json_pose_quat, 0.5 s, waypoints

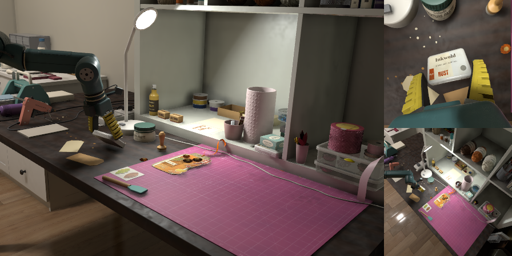R 165 193 795, -3 29 -96, 99 13 0, 90. Base. Camera 1228 -524 1197, -65 70 -28, 72 69 4
{"arm": {"position": [0.165, 0.193, 0.795], "rotation": [0.109, -0.653, -0.743, -0.098], "gripper": 0.090}, "base": [0.000, 0.000, 0.000]}

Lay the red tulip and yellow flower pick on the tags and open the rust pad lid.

{"arm": {"position": [0.157, 0.196, 0.806], "rotation": [-0.028, -0.661, -0.750, 0.026], "gripper": 0.080}}
